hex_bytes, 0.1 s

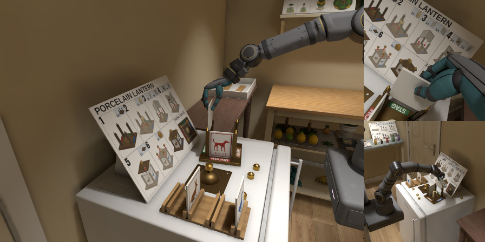R 93 276 752, -16 95 -27, -94 -6 35, 1, tips 12 32 104, 19 45 106, 4 47 105. Base. Camera 459, -1 40 92, 100 3 0

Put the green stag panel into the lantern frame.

7F37F68597F97D87FBFFE800800800800800800800800800800800800
